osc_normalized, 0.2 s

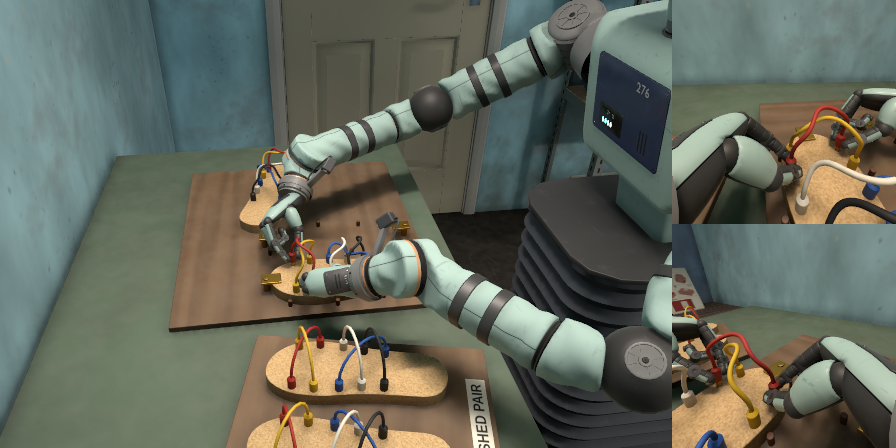R 637 -17 50, -24 73 -63, 92 37 8, 1, tips 15 29 104, 13 47 105, 5 38 53. L 602 65 52, 14 -72 -68, -98 -18 0, 0, tips 14 -32 104, 13 -50 105, 5 -38 53. Base. Camera 650 758 632, -10 -82 -56, -99 12 0

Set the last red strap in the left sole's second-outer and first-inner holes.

[-0.004, -0.003, -0.013, 0.000, 0.000, 0.000, 1.00, 0.000, 0.000, 0.000, 0.000, 0.000, 0.000, 0.000, 0.000, 0.000, -0.003, -0.003, -0.011, 0.000, 0.000, 0.000, 1.00, 0.000, 0.000, 0.000, 0.000, 0.000, 0.000, 0.000, 0.000, 0.000, 0.000, 0.000, 0.000]
